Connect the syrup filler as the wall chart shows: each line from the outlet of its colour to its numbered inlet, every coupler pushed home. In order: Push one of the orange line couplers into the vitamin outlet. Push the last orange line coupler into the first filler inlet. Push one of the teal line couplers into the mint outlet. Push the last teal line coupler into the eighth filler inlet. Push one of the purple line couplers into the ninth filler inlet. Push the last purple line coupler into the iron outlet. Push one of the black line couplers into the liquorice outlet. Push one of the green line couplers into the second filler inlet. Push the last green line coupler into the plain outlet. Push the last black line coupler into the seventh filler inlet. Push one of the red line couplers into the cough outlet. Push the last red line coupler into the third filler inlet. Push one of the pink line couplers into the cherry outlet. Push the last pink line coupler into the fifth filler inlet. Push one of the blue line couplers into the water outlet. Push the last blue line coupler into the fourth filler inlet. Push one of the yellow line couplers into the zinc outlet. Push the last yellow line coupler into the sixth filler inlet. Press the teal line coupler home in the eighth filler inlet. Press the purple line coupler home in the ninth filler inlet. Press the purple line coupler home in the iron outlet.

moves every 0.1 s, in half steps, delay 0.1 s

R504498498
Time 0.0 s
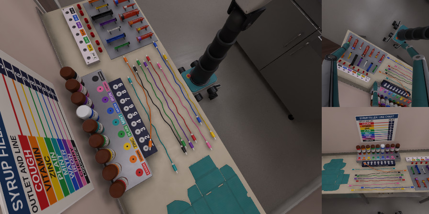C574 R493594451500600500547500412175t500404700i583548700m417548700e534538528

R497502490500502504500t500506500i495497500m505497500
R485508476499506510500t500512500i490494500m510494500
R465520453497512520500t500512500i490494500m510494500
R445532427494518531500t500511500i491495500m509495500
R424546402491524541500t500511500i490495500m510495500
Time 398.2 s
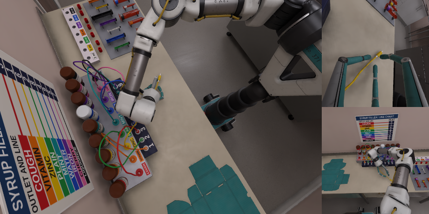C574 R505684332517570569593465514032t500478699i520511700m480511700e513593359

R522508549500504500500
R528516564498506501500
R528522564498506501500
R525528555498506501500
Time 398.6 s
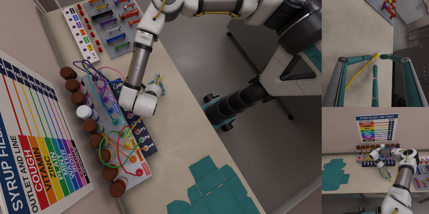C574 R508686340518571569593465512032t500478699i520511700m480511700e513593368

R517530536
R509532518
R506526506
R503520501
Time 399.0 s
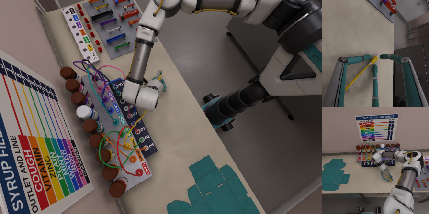C574 R510691345519571568593465510032t500478699i520511700m480511700e513595371

hold
Rt500501501i497498500m501498500
Rt500502501i495497500m503496500
Rt500502501
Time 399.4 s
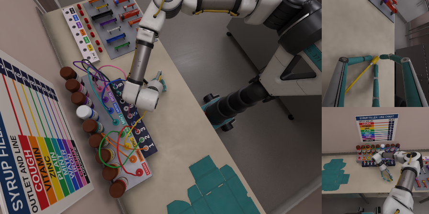C574 R510692345519571568593466510024t500484698i517510700m485512699e513596371

Rt500502502i495497500m502496501
R505506502t500501502i495497500m502497501
Rt500497501i495497500m498499501
Ri495497500
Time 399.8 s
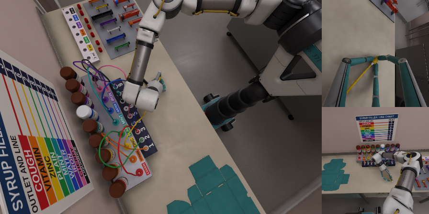C574 R510692344519571568593466510015t500487699i512507700m488510700e513596371

Rt500501500i497498499m502496499
Rt500507499i491494496m509493497
hold
Rt500506498i489493495m509492496
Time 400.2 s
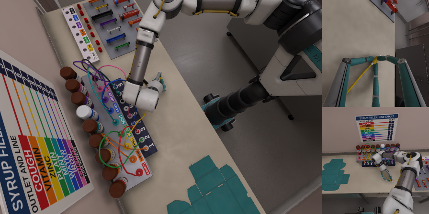C574 R510692345519571568593465510013t500489699i511507700m489509699e513596371

R503500501t500506498i488492495m510491496
R504494498t500508497i487492495m512491495
R503484496t500509497i486491495m513490495
R502472495t500510497i485491495m515490494
R500460491t500511496i486492495m516489493
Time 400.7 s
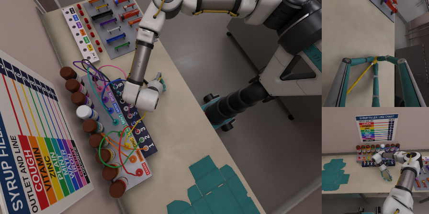C574 R510692345519571568593465510011t500489698i508505698m489509699e513596371

R501454488t500508497i495498498m512491495
R501456488
R501462490m512490495
Ri494498498m511489495
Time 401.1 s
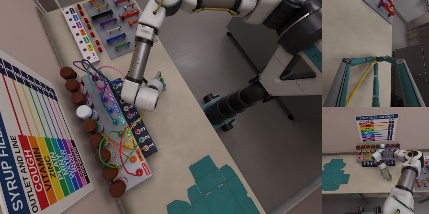C574 R510685343519571568593465510009t500489698i507504698m489509699e513592371

R503486496
hold
hold
hold
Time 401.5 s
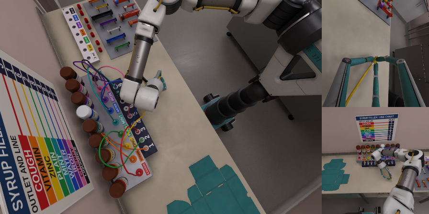C574 R510683343519571568593465510009t500489698i506504698m489509699e513592371

R501486497494502510500
R502474495486506521500
R497454486472514540500t500509497i495499498m511488494
R495442478457522555500e520440600
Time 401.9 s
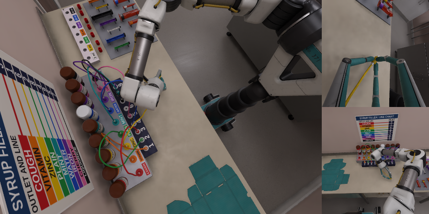C574 R509681342514576563596474510009t500489698i506504698m489509699e514589376

R488434461439530572500
R482436450425538579500t500510497i494498499m513487494
R479450441413546579500t500512496i492497498m515486493
R472466436403550573500t499513495i491496497m516485492
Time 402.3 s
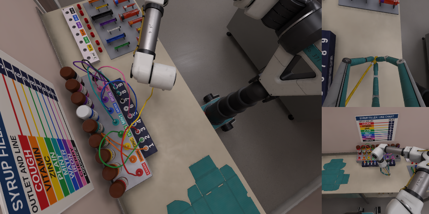C574 R505674334492593537600509497009t500489698i506504698m489508699e517581389

R462482430399548561500t499511496i494497498m514486493
R448492424402544550500t499512495i492497497m515485492
R432496421413536538500t499513495i491496497m516484492e544532581
R421498420430528526500t499513495i492496497e525526541
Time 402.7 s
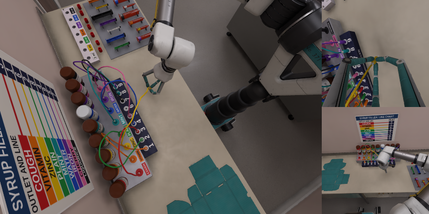C574 R495671319462592488585530458008t500489698i506504698m489508699e528585413

R412498425452516517500e503518505
R409500433e484508475
R411502441488504504500
R417502447t499511496i495498498m513486493
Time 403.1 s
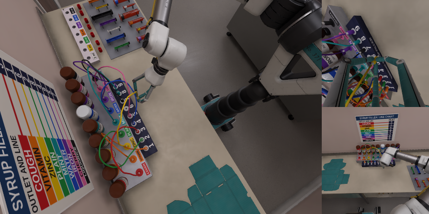C574 R481671307455585473580526446008t500489698i506504698m489508699e526586411

R430502454t499508497i498499499m510488494
R444502464498500501500t499509497
R464500476t499509497m513486493
R482500487t500508498i492495496m511492496
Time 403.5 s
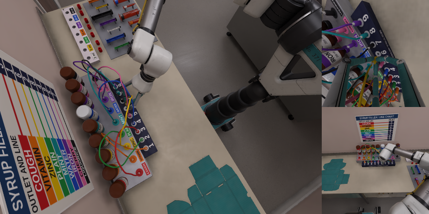C574 R471672301455585473580525445009t500489698i506504698m488508699e523587405

hold
R499498498499500503500
hold
hold
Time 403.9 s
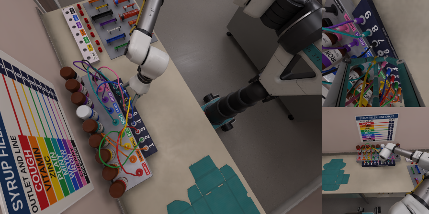C574 R469672300454585472580525445008t500489698i506504697m489509699e522587403

hold
R504504498504500498500
R502512499504500495500
R502518499506498494500
R502520499
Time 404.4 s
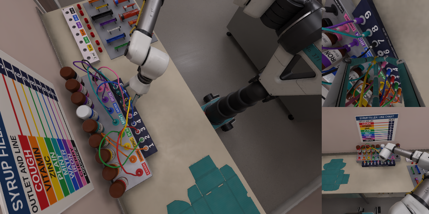C574 R469673300455585473580525446008t500489698i506504697m489509699e522587403

R504518498503498496500
R504516498
R504514498
R504512500
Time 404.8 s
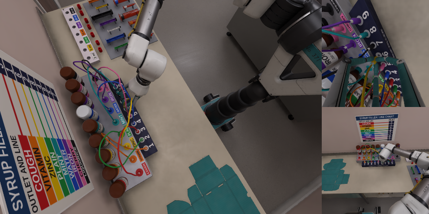C574 R469676300457586474581525447008t500489698i506503697m489509699e521589402

R504508500
hold
R502502499i492495497m512491495
Rt500510497i491494497m514490495
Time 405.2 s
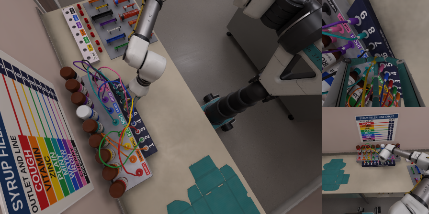C574 R470677300457586474581524447008t500489698i505503697m489509699e521589402

Rt500511496i489494495m515489494
Rt500512496i488493495m516488493
R502502499t500515494i485491493m520487491
R502506499t500519492i480488490m525483488
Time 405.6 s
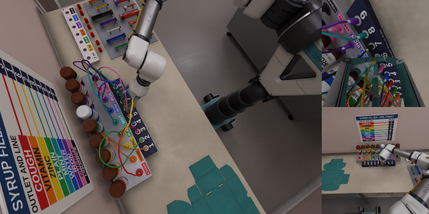C574 R470678300457586474581524447008t500489698i505503697m489508699e521589401

R502512499t500520492i479488489m526483487
R502512499
Rm526483488
Rt500513496i487492494m519487492
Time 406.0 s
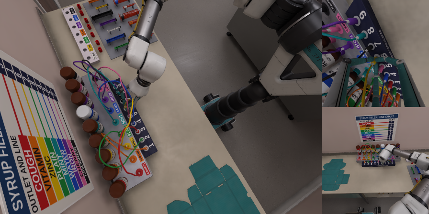C574 R470679300457587474581524447007t500490698i504503697m489509699e521590401

R501502497t500502499i500499499m506494497
R497494495t500494501i510505502m497499500e499494498
R496486493t500493502i511506503m496500501e498490496
R493478490503498501500t500494502i511507503m495500501
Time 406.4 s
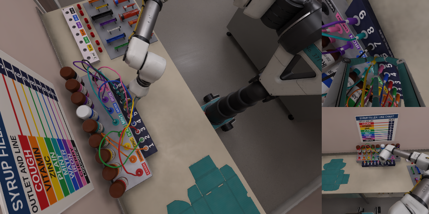C574 R470679300457587474581524447010t500487698i507504697m488508699e521590401

R493472490t500496501i504502501
Ri500501500
R499486494i499499500m497500501
Rt500501500
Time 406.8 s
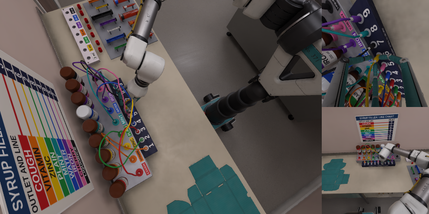C574 R468676299457587475581525448024t500481700i516509700m485508699e521588400

Rt500504500i498498500m502499500
Rt500506500i499500500m506498500
Rt500506500m506497500
Rt500506500m505497500
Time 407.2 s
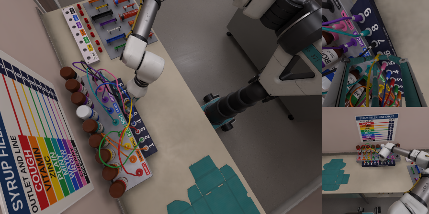C574 R468675299457587475581525448018t500486700i516509700m488507700e521587400

Rt500506500m505497500
Rt500506500m505497500
Rt500502500m505497500
Rt500505498i494496498m506496497
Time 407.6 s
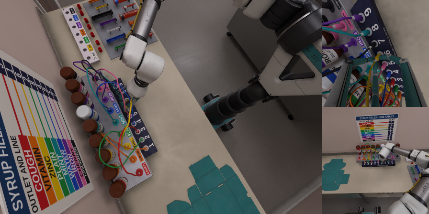C574 R468675299457587475581525448011t500492700i516510700m493504700e521587400

Rt500514494i483490494m516491492
Rt500518492i477487491m521488489
Rt500514495i481489493m517490492
R505504502t500510497i485491495m513493495
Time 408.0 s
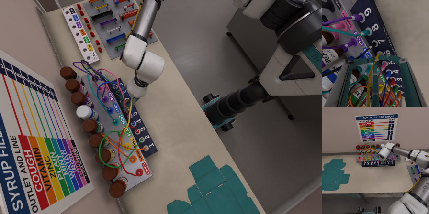C574 R468675299457587475581525448006t500495699i515509700m495502699e521587400

R506512503t500511496i484490494m514492494
R508520502t500513495i482490493m516491493
R506526503500500500500t500509497i488493496m511494496
R506530503t500507498i490494497m509496497
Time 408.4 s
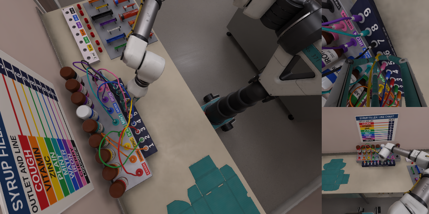C574 R468676299457586474581525448006t500494699i515509699m495502699e521588400

R507532505
R510528506
R511522508t500510497i490494497m511496496
R513522507t500511496i489493496m513496495
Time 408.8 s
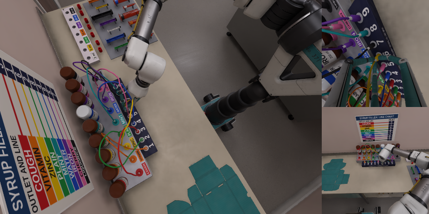C574 R469677299456586474581526448008t500492700i514508699m493501699e521589400

Rt500513496i488493496m514495495
R511520503t500514495i486492495m516495494
R508516502t500516494i485492494m517494493
R506510503t500517494i484491494m518494493
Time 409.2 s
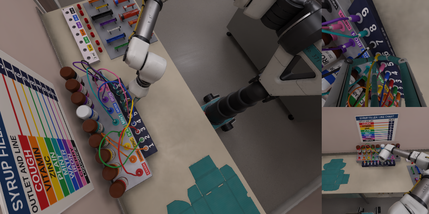C574 R469677299456586474581526448007t500491700i513507699m493499699e521589400

R506506503t500518494i483490493m520493492
R506504503t500519493i481489492m521492491
R506502503t500519493i480489492m522491491
Rt500516494i483490493m518493492
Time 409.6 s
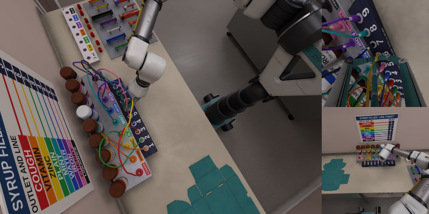C574 R469677299456586474581526448006t500493699i513508699m494500699e521589400

Rt500510497i491494496m511497496
Rt500509498i492495497m510498497
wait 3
R508500502
R508496502t500508497m510497496
Rt500503498i495496498m505500497
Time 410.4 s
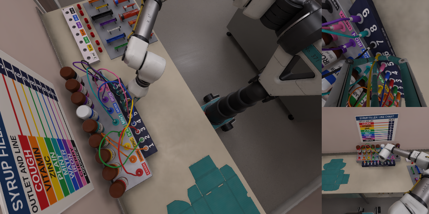C574 R469677299456586474581525448007t500493700i513508699m494501700e521588401

Rt500494499i500500499m496505499
R507496501t500488500i504502500m490508500
Rt500488500i505502500m489509500
Rm491506501
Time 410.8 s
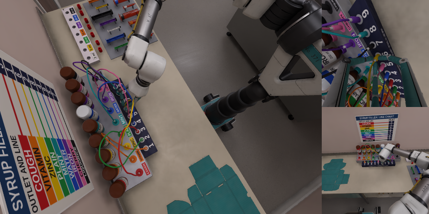C574 R469676300457587474581525448023t500482699i516510699m485508699e521588401

Rm494504500
hold
R504496500m497502500
R508494502
R515490508m498501501
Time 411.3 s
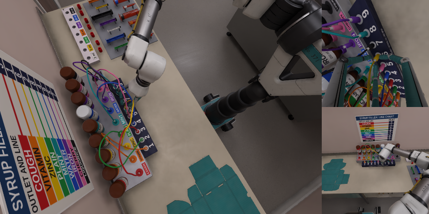C574 R469676299457587475581525448029t500479699i518510699m481511699e521588401

R532484517
R551476527m499500501e520488541
R572470536m500499500e528488551
R589466543t500496500i504502500m498501499e533486562
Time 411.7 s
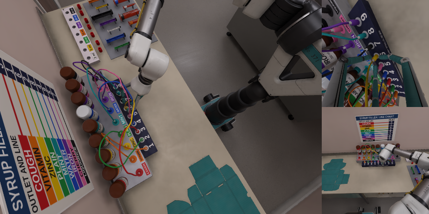C574 R474674302457587474581525448031t500479699i518510699m479512700e523587406

R612464548t500490500i508505500m494503499e541492567
R631462550t500486500i513507500m490506500e544494569
R634446546500502500500t500489500i510506500m491505500e543490563
R622428536502506499500e535480547
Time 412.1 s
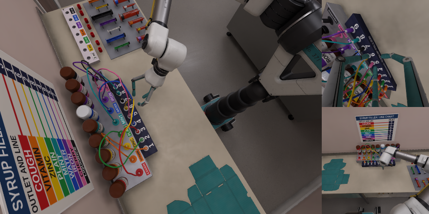C574 R491669310457586474581525448053t500467699i528516699m472516699e529585416

R589402522502512499500
R558384510502518499500
R530374502502520499500
R515378499502522499500
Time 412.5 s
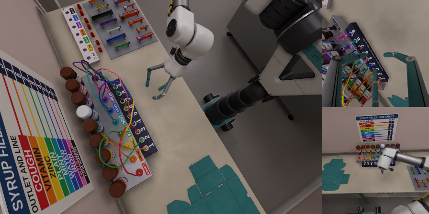C574 R503657314455586476579525444060t500464699i531518699m468518699e532582418

R508402498502518499500
R504430498500514500500
R504460498500508500500
hold
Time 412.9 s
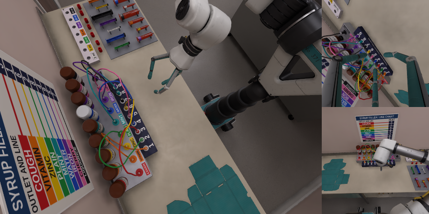C574 R505640314453586481572525436060t500464699i531518699m468518699e530575415

hold
hold
hold
R502500499503496501500t500505500i496498500m505498500
R503502501508490502500t500511500i491495500m510495500
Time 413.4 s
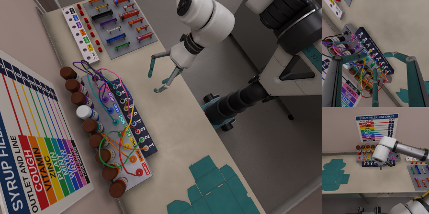C574 R505638314453586482571525435060t500464699i531518699m468518699e530575415

R501506502514476506500t500511500i490494500m510494500e506498511
R498512505521464509500t500510500i490494500m509494500
R495516507529450512500t500505499i494497499m506496499
R493520508537438514500t500501500i499500500m501500500
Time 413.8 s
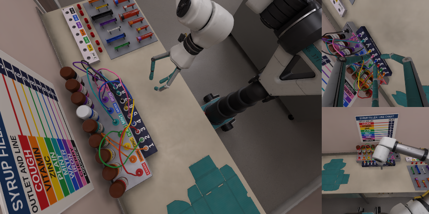C574 R504640315453586483578532447032t500477699i520511699m480511699e531575415

R489524508545424516500t500501500i498499500m502499500
R484528509552414520500t500509498i489493497m511494497
R481530510557404521500t500501501i500499501m501500501e508504511
R479532511562396523500t500503499i496497499m504497499
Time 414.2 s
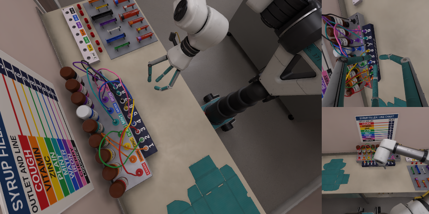C574 R502644316452586484588547490017t500483698i512507697m488507698e531576416

R475534509567388523500t500496502i505503502m494503502
R473536510572384525500i503502501
R471538509577378524500e502500504
R471538509579376524500e501498502
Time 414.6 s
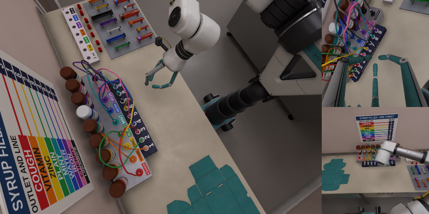C574 R498649318450586485572550548025t500480700i516509699m484509699e531576416

R470538507580374523500e500494500
R468536508582374522500e498498496
R468536508582374522500e498496496
R470536507582374522500e497492490
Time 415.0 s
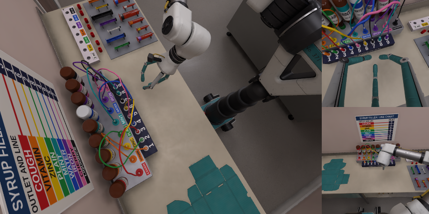C574 R493655320449585488517524596028t500480700i518510700m482510700e530575415

R469534505581378520500
R471530504578382519500
R472528504577388516500
R474524503572394516500
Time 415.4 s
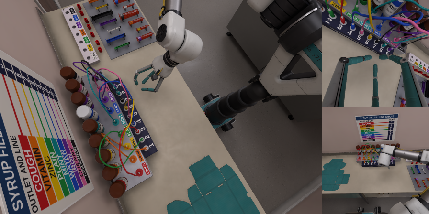C574 R487661321446584490453480586028t500480700i518510700m482510700e529573412

R478520501568402513500e494502494
R479516500561412512500
R481514499555422509500
R482510496548434508500
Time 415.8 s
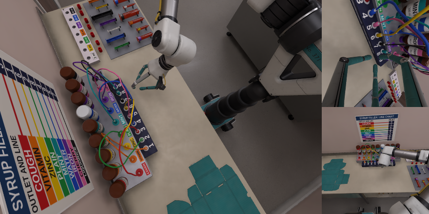C574 R483665321445583492421451537028t500480700i518510700m482510700e528572410

R477510494538446507500e494504489
R468510492531458506500e493514490
R457518491520472503500e492522493
R445522491
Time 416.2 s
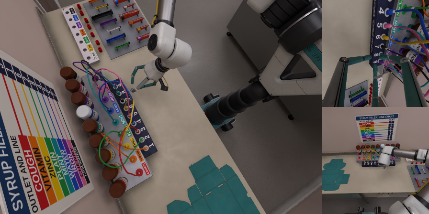C574 R478667321444583493418444496028t500480700i518510700m482510700e526573407

R436528491
R433530490
R433530493
R436528491
